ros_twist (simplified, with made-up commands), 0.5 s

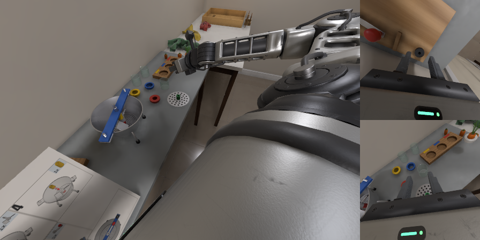R 495 -442 191, 81 -10 -58, -12 -99 0, 40. L 409 539 62, 0 0 -100, -59 81 0, 45. Base. Head -46 52. Camera 92 -54 513, 43 -44 -79, -72 -70 0

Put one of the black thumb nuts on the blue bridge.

right_twist: {linear: {x: 0.000, y: 0.000, z: 0.000}, angular: {x: 0.00, y: 0.00, z: 0.00}}
right_gripper: {position: 0.040}
left_twist: {linear: {x: 0.005, y: -0.001, z: -0.062}, angular: {x: 0.01, y: 0.01, z: -0.02}}
left_gripper: {position: 0.045}
cmd_vel: {linear: {x: 0.000, y: 0.000}, angular: {z: 0.000}}
head: {pan: 0.00, tilt: 0.00}
